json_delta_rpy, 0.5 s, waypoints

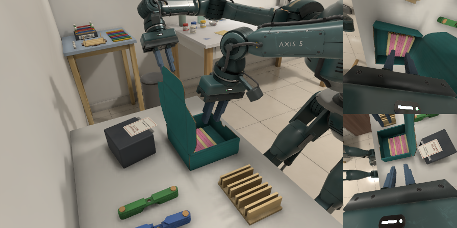R 572 -198 200, -2 59 -80, 100 5 1, 22. L 532 18 133, 19 -18 -96, 98 6 19, 26. Base. Camera 789 480 494, -25 -80 -55, -93 35 -7

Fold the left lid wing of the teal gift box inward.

{"right": {"position": {"x": 51.6, "y": 24.7, "z": 9.3}}, "left": {"position": {"x": 61.3, "y": 104.1, "z": 71.7}, "rotation": {"roll": -24.8, "pitch": 7.6, "yaw": -4.9}, "grip": 0.20}, "base": {"forward": 0.0, "left": -0.1, "turn_left": 0.0}}
